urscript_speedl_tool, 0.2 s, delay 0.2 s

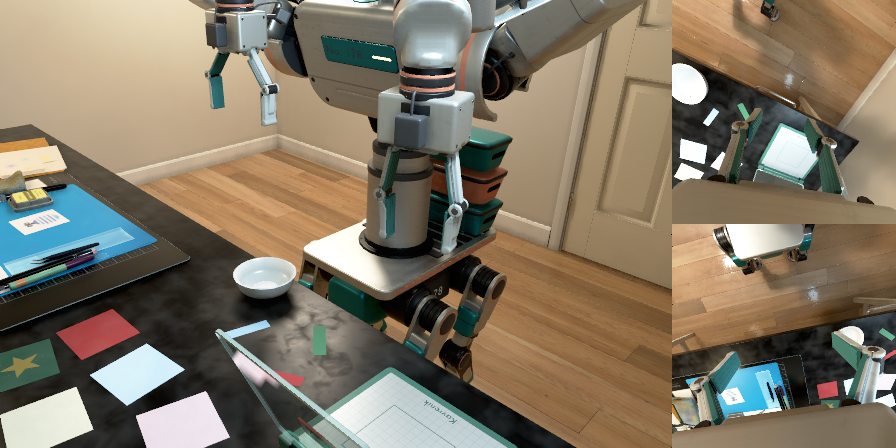R -166 265 993, 0 100 0, 69 0 -72, 144. L 108 323 651, 1 100 0, 86 -1 -52, 73. Camera 1244, 0 43 90, 100 -1 0

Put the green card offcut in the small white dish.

speedl(in_tool([0.000, 0.000, 0.000, 0.00, 0.00, 0.00]), a=5) # right
rq_move(0) # right
speedl(in_tool([-0.070, -0.158, 0.154, 0.00, 0.02, -0.68]), a=5) # left
rq_move(191) # left
